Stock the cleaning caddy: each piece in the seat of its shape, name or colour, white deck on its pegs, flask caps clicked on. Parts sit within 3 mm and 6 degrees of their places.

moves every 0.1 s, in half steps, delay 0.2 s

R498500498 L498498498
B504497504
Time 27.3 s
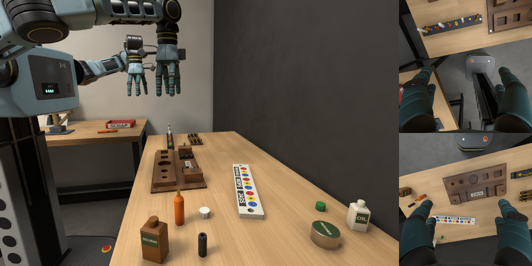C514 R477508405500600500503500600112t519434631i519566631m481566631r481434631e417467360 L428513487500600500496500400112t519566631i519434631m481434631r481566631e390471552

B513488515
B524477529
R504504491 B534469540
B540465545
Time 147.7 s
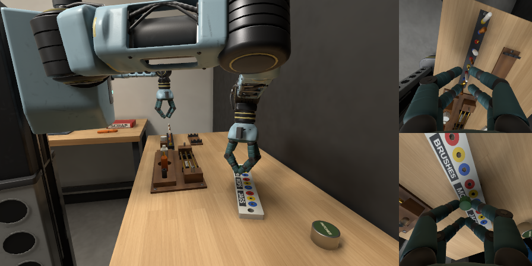C514 R525563384493598484589499455016t519484630i519516631m481505630r481493630e518485321 L457543499499600500590500543010t519513631i519487630m481487631r481513631e381488504

R368478590
R368478590502492502500
R368476592502492502500
R368476592
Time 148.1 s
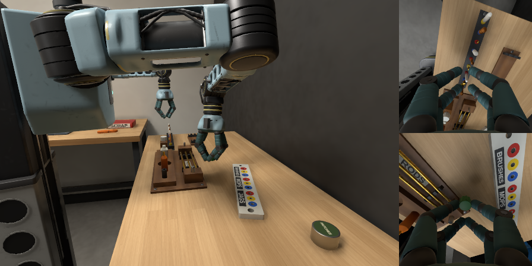C514 R501558401494598483591499460016t519484630i519516631m481505630r481493630e519484336 L457543500500600500590500543010t519513631i519487630m481487631r481513631e381487504

R368476592500494502500
R370478589500494502500e461494619
R375482584502492502500
R386486578502494502500
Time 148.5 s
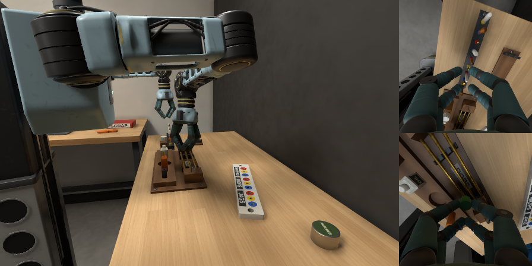C514 R482555415494598483593499463016t519484630i519516631m481505630r481493630e515484355 L457543500499600500590500543010t519513631i519487630m481487631r481513631e381487504

R411498559502496502500
R438508540
R467510520502498502500
hold
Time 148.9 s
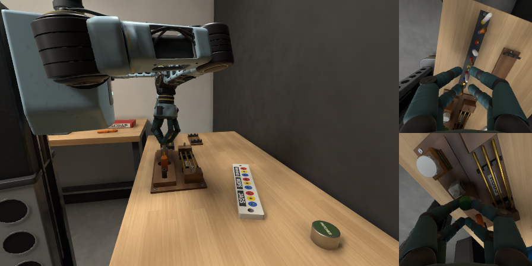C514 R465554426495598483594499466016t519484630i519516631m481505630r481493630e507484370 L457543500500600500590500543010t519513631i519487630m481487631r481513631e381488504

hold
hold
hold
R498502498
R500504498
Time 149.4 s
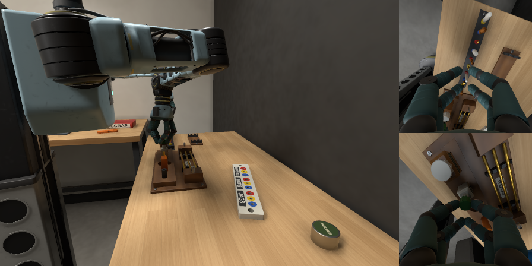C514 R464555427494598484594500466016t519484630i519516631m481505630r481493630e506485372 L457542500500600500590500543010t519513631i519487630m481487631r481513631e381488504

R500508498
R499510496
R499510496
R500508498
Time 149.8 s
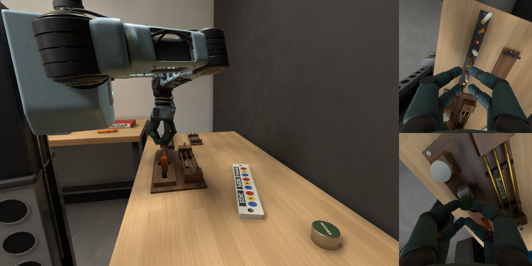C514 R464556427494598484594500466016t519484630i519516631m481505630r481493630e506485372 L457542500500600500590500543010t519513631i519487630m481487631r481513631e381488504

R500504498
hold
hold
R500506498t500507498i500489496m500490495r500510496
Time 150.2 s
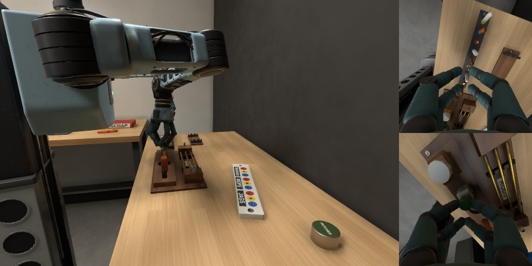C514 R464557427494598484594500466016t519484630i519516631m481505630r481493630e506486372 L457542500500600500590500543010t519513631i519487630m481487631r481513631e381488504

R500512498t500502500i500496499m500497499r500503499
R498512498t500499500i500501500m500501500r500499500
R497506496502500500500t500497500i500503500m500503500r500497500
R499490494513500495500t500495500i500505500m500505500r500495500
R499476494525500491500t500492500i500508500m500515500r500487500
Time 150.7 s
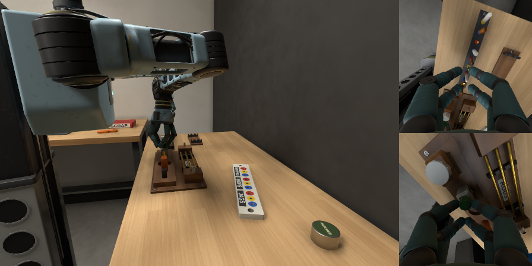C514 R464559427494599484594500466020t519482631i519518631m481506631r481492631e506487372 L457543500500600500590500543010t519513631i519487630m481487631r481513631e381488504

R499470492527500491500t500496500i500505500
R497474494523500492500t500500499i500501500
R497482496513500495500t500502500r500495500
hold
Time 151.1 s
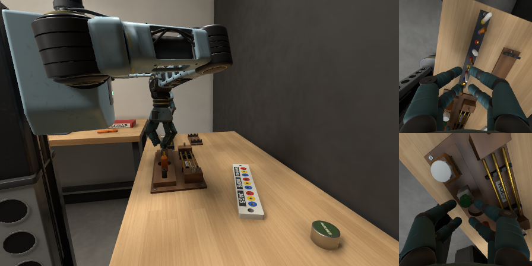C514 R464555427499600497594500466032t519476631i519524631m481519631r481480631e508483368 L457542499500600500590500543010t519513631i519487630m481487631r481513631e381488504

hold
Rm500501500
R499500496
hold
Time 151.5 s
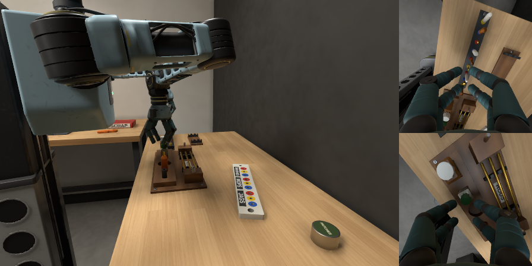C514 R464554427500600500594500466029t519478631i519522631m481522631r481478631e509482367 L457542500500600500590500543010t519513631i519487630m481487631r481513631e381488504

hold
R499502496t500505500i500495500m500495500r500505500
R499504496
R499504496502500498500t500505500i500495500
R500502498t500505500i500495500m500495500r500505500
Rt500505500i500495500m500495500r500505500
R500500498500500500500t500505500i500495500
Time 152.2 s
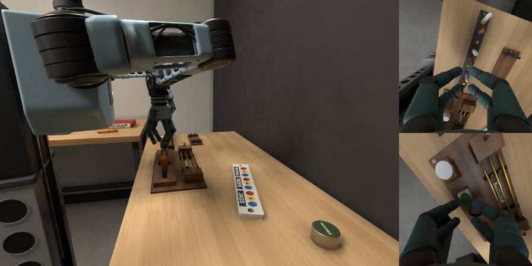C514 R464555427500600500594500466019t519483631i519518631m481517631r481483631e509482367 L457543500500600500590500543010t519513631i519487630m481487631r481513631e381488504

Rt500505500i500495500m500495500r500505500
Rt500505500i500495500m500495500r500505500
Rt500505500i500495500m500495500
Rt500505500i500495500m500495500r500505500
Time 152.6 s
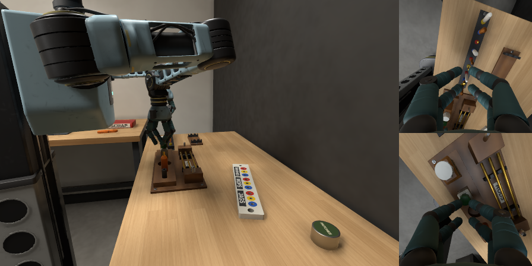C514 R464555427500600500594500466007t519489631i519512631m481512631r481488631e509482367 L457543500500600500590500543010t519513631i519487630m481487631r481513631e381488504

R499506496t500505500i500495500m500495500r500505500
R499512496i500495500m500495500r500505500
R500518498t500503499i500495498m500495498r500504498
R500518498t500506498i500491496m500492497r500508497
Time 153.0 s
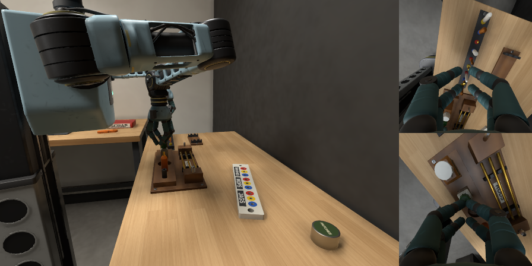C514 R464556427500600500594500466000t519494631i519508632m481507631r481493631e509482367 L457542500500600500590500543010t519513631i519487630m481487631r481513631e381488504

R500524498t500506497i500489495m500491496r500509496
R500528498m500492496
R500528498i500489496 L500500500
R500530498
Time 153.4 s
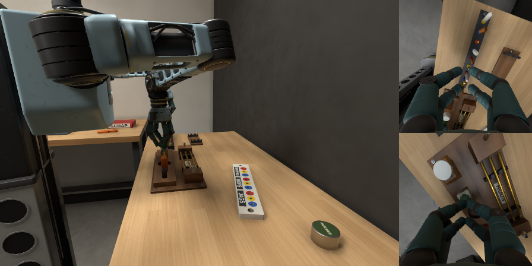C514 R464557427501600502594500466000t518496630i519508631m481506631r481494631e509483367 L457542499500600500590500543010t519513631i519487630m481487631r481513631e381487504

R500530498
R500532498
hold
hold
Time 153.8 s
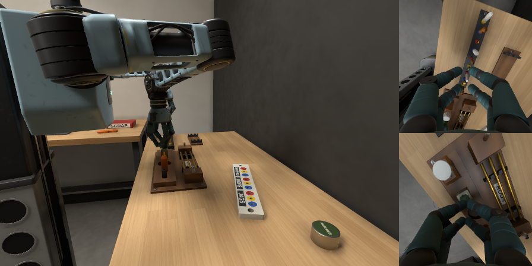C514 R464557427502600503594499466000t518497629i519509631m481506631r481494631e509483367 L457542499500600500590500543010t519513631i519487630m481487631r481513631e381487504

R500516498i500487496m500491496r500509496
R500502498t500495502i500497499m500501499r500499499
R500488498t500478503i500516501m500520501r500481501
R501476496t500467502i500529500m500532500r500468500
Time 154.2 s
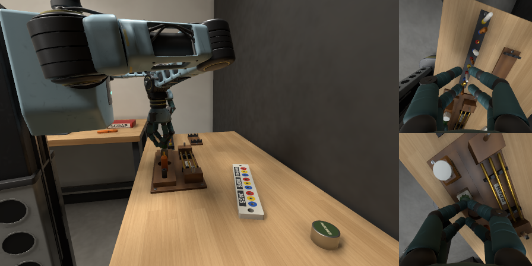C514 R464557427501600502594499466000t518497629i519509631m481506631r481494631e509483367 L457543499500600500590500543010t519513631i519487630m481487631r481513631e381488504

R506468487t501468501i500530500m500531500r500469500
R516468477t500478499
R542480452500504500500t500491499
R572494426500506500500
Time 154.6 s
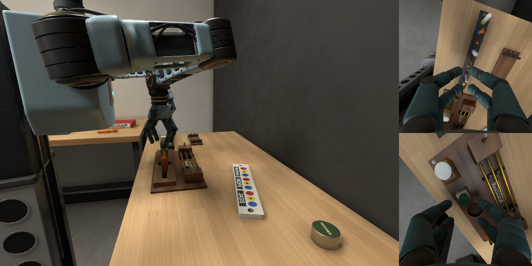C514 R465553426500600501594500466057t519463631i519536631m481536631r481464631e510481365 L457542500500600500590500543010t519513631i519487630m481487631r481513631e381488504

R594506401500506500500r500499500
R606510389498506500500
R608512382498508500500
R610514382498508500500e512498347
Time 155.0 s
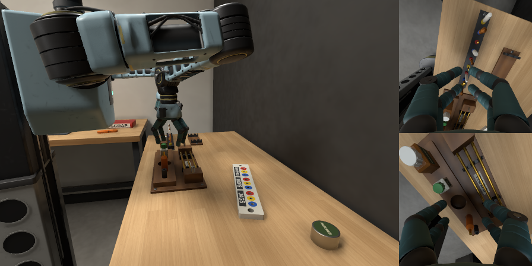C514 R479552412500600501593500463064t518460631i519540631m481540631r481460631e517480347 L457542500500600500590500543010t519513631i519487630m481487631r481513631e381488504

R612514382498508500500
R612514382498506498500
R612514382498506498500
R612514380500506498500
